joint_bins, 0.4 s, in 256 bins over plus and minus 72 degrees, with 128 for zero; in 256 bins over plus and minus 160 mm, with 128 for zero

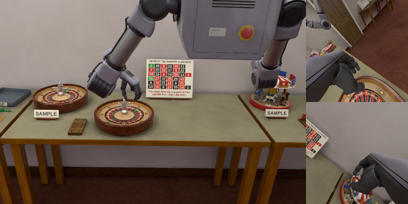R joints 22 8 122 0 -98 0, 532 -329 439, 15 -13 -98, 99 -3 16, 10, tips 15 29 124, 22 64 126, 5 44 74, -11 40 66, -27 38 59. L joints -4 34 111 73 -106 -89, 322 321 209, 0 0 -100, 36 93 1, 36, tips 15 -21 125, 23 -73 126, 5 -72 126, -11 -40 66, -27 -37 60. Torso joints 658. Base. Camera -889 249 764, 90 -3 -43, -2 -100 3

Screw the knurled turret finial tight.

128 128 128 128 128 128 26 128 128 128 128 128 128 128 128 128 128 128 128 128 128 128 120 133 137 132 133 132 95 128 128 128 128 128 128 128 128 128 128 128 128 128 128 128 128 128 128 128
